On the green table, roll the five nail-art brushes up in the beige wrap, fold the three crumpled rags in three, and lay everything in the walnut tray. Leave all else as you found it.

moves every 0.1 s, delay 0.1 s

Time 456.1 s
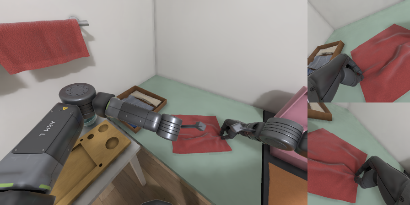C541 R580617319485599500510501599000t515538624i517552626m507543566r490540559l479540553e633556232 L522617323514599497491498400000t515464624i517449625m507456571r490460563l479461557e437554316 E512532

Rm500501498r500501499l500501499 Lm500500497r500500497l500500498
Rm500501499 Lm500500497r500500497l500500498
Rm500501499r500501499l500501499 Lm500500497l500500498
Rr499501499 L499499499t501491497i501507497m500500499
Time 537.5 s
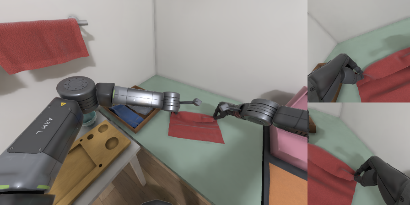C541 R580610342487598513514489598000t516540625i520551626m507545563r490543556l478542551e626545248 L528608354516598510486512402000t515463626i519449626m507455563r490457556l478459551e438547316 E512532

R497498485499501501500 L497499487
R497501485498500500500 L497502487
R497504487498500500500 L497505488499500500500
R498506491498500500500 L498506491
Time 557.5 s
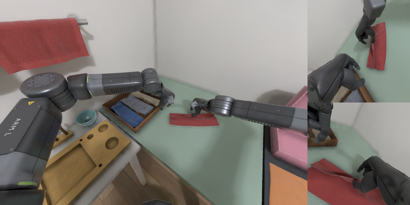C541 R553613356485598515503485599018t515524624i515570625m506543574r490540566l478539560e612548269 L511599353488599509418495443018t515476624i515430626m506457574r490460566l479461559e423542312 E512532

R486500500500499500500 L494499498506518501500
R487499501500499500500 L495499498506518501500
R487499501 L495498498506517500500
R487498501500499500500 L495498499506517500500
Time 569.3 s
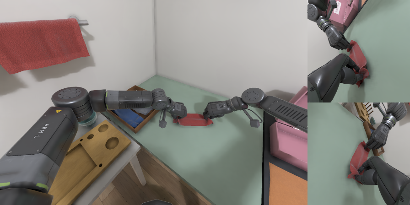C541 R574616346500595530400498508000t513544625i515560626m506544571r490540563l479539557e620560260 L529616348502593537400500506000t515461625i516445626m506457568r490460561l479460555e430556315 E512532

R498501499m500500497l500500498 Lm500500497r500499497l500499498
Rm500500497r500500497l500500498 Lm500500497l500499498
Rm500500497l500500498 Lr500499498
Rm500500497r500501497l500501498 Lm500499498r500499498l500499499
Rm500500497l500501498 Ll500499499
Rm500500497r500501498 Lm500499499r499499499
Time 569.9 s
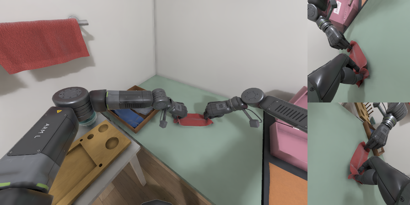C541 R573616346500595531400498508000t513544625i515560626m507544566r490540559l479540553e620560260 L530616348502593537400500506000t515461625i516445626m506456564r490459557l478459552e431556315 E512532

Rm500501498r500501499 Lm500499499r499498499
Rt503516494i502485495l500501499 Lt502483494i504519493m500499500
R499499499t504524490i504478491r499502500 L500499499t503475490i505527489r500499500
R499497499t505527488i505474489r499502499 L499498499t503472487i503530485
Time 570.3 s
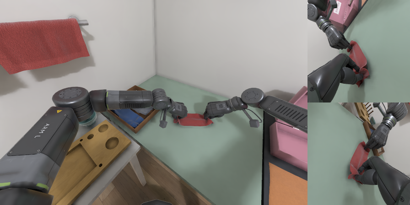C541 R573616346500595531400498508000t513544625i515560626m507545563r490541557l478542551e620560260 L530616348503593537400500506000t516461625i523447626m506455563r490457556l478458551e431556315 E512532

R499494500t505527488 L498496499t503471487i497526487
R498490500 L499490500t506470487i503528485
R498485499 L499485499
R499483498e500490501 L499483499
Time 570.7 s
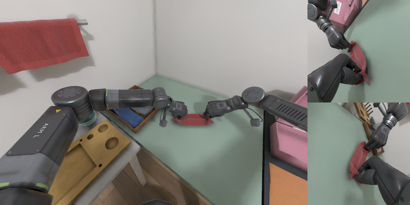C541 R573614346501595530400498508000t513544625i516559626m507545563r490543556l478542551e620559260 L530614348502593537400500506000t510461625i517447626m506455563r490457556l478458551e430555315 E512532

R499483499m500500499 L499483499m500500499
R499485500 L499485499
R499488499 L499488499
R499491499 L499491499
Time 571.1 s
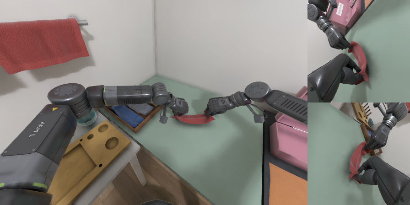C541 R573609346501595530400498508000t513544625i516559626m507545563r490543556l478542551e620556260 L530609348502593537400500506000t510460624i517447626m506455563r490457556l478458551e430553315 E512532

R499495499
L499497499
Le501497500
hold
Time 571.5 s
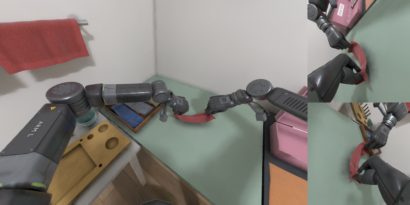C541 R573607346501595530400498508000t513544625i516559626m507545562r490543556l478542551e620555259 L530606348502593537400500506000t510460624i517447626m506455562r490457556l478458551e430551315 E512532

hold
R499499499
hold
R498498499 L498499500
R493496500500501499500 L494497502501501500500
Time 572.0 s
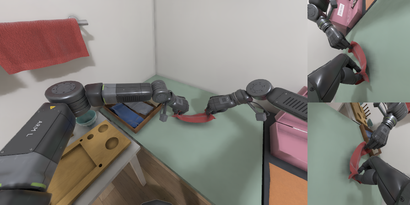C541 R573607346501595530400498508000t513544625i516559626m507545562r490543556l478542551e620555259 L530606348502593537400500506000t510460624i517447626m506455562r490457556l478458551e430551315 E512532

R487493501500502499500 L488495505501502501500
R481490503500503500500 L482492507501503502500
R477488503500504500500 L478490509501504503500
R473487504500505500500 L474487511501505503500
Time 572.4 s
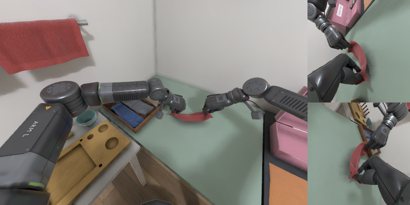C541 R567604347502595530401498512000t513544625i516559626m507545562r490543556l478542551e619554261 L524604351501593538401497510000t510460624i517447626m506455562r490457556l478458551e426550314 E512532

R471486504500506500500e491488511 L472486512501505503500
R467484505500506500500e489485512 L469484514502506504500
R465482505501507500500e488484513 L468484515502507504500
R463482504501507500500e485485516 L466482516502507505500
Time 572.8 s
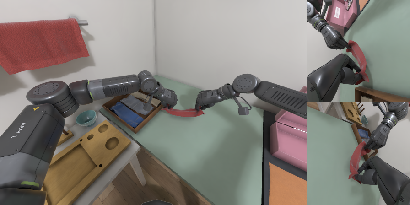C541 R555598349505595530402499520000t513544625i516559626m507545562r490543556l478542551e615548266 L512599356500592540402492518000t510460624i517447626m506455562r490457556l478458551e419549312 E512532

R462483505500508500500e484485515 L465483517502507505500
R460487505500508500500e480485518 L464487518502508506500
R459494505500509500500e478485518 L464494518502509506500
R459498506500509500500e476485518 L463499519502509506500
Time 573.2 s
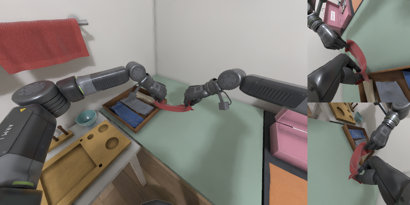C541 R542594351508595529404499529000t513544625i516559626m507545562r490543556l478542551e610544270 L500594362498591542405485527000t510460624i517447626m506455562r490457556l478458551e415548310 E512532

R459499506500510500500 L464499519503509506500
R459499506501510500500 L465502519503509506500
R459498506501510500500 L467504519503509507500
R460498506501510501500e466487517 L468508519502509507500e501502501
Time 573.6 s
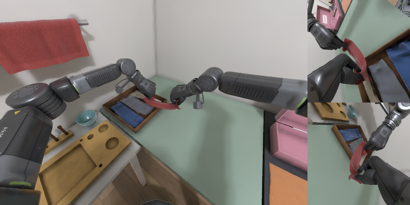C541 R524594354512595528410499543000t513544625i516559626m507545562r490543556l478542551e597536279 L485595371496589546411476539000t510460624i517447626m506455562r490457556l478458551e411549309 E512532

R461499507500510501500e464487517 L469510520502509507500e503502501
R463499507500510500500 L471511520503509506500e504504502
R464498508500509500500 L474512519503509506500e506505502
R465498508501509500500 L475511518503509506500
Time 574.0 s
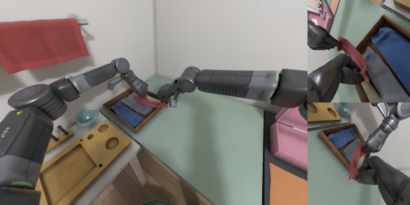C541 R509594357516595525416499555000t513544625i516559625m507545562r490543556l478542551e583531285 L473600380495587549419467549000t510460624i517447626m506455562r490457556l478458551e412550309 E512532

R467498508501509500500 L477509517503509506500
R470499508501507500500 L479507517502506505500
R473499510500504500500 L479504516501503503500
R477499511 L480501514501501502500
